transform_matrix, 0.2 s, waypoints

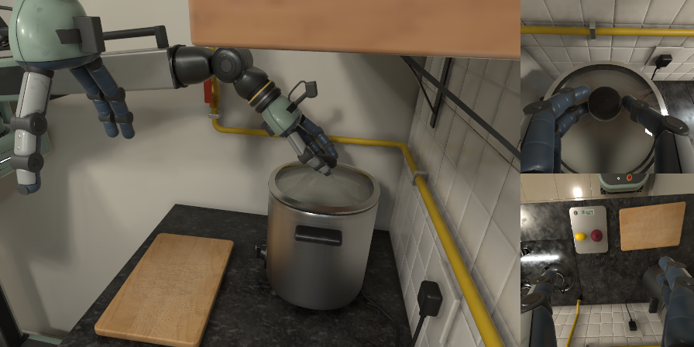R 647 -177 406, 0 0 -100, 0 100 0, 126, tips 0 -75 146, 12 74 147, -12 74 147. L 912 116 288, 73 -4 -69, -6 -100 0, 38, tips 0 27 146, 12 -30 147, -12 -26 147. Camera 908 -484 552, -17 88 -44, 98 20 2
right matrix: -1.000 0.000 -0.001 0.647 0.000 1.000 0.000 -0.177 0.001 0.000 -1.000 0.406; gripper: 0.126; thumb: 0.000 -0.075 0.146; index: 0.012 0.074 0.147; middle: -0.012 0.074 0.147
left matrix: 0.684 -0.059 0.727 0.912 -0.043 -0.998 -0.041 0.116 0.728 -0.003 -0.686 0.288; gripper: 0.038; thumb: 0.000 0.027 0.146; index: 0.012 -0.030 0.147; middle: -0.012 -0.026 0.147

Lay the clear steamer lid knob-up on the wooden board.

left matrix: 0.684 -0.059 0.727 0.912 -0.042 -0.998 -0.042 0.116 0.728 -0.002 -0.686 0.288; gripper: 0.019; thumb: 0.000 0.006 0.138; index: 0.012 -0.012 0.142; middle: -0.012 -0.011 0.142
